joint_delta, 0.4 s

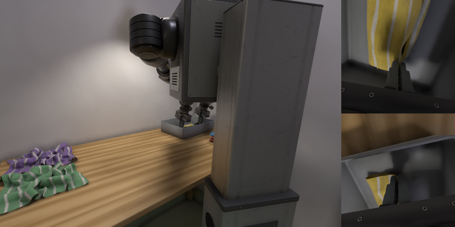R joints 52 -10 8 36 27 -75 34, 721 -185 46, 18 11 -98, -84 -49 -21, 4. L joints 77 -18 -118 35 -65 -1 89, 614 -5 46, 19 11 -98, -84 -49 -22, 3. Torso joints 824. Base. Camera -474 298 391, 96 -20 -21, -20 -98 2

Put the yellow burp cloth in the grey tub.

R489505485496509493498503 L483495504488506511494497 B500500500
